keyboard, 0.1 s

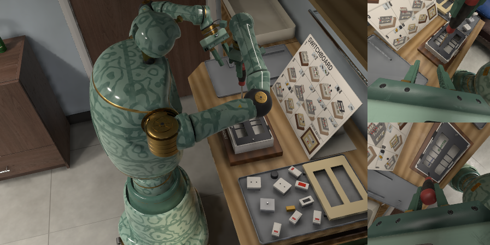R 114 976 1123, 0 100 -1, -53 0 -85, 28. L 62 1026 1261, 43 74 -51, -77 0 -64, 44. Base. Camera 1242, -8 74 67, 99 11 0

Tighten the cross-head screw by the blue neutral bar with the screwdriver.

R> x10
